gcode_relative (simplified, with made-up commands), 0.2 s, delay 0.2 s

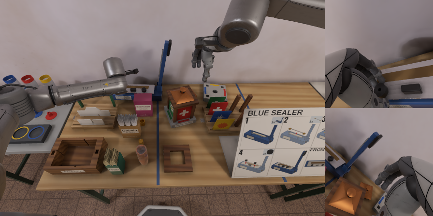R 583 -114 323, 0 0 -100, 98 19 0, 64, tips 12 11 134, 26 91 135, 7 91 136, -11 43 71. L 734 249 83, -1 -2 -100, -89 -45 1, 31, tips 15 -27 134, 26 -74 135, 7 -74 135, -11 -43 71. Base. Head 2 50. Camera 133 3 653, 63 3 -77, 4 -100 0

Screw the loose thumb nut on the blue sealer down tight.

T1 G91 G1 X0.1 Y-0.4 Z-0.1 A0.0 B0.0 C0.0 S64.3
T2 G91 G1 X0.7 Y-0.8 Z0.1 A0.0 B-0.3 C19.7 S26.1
T2 M100 (thumb) 0.8 -4.0 -0.1
T2 M100 (index) 0.0 2.5 0.0
T2 M100 (middle) 0.0 2.0 0.0
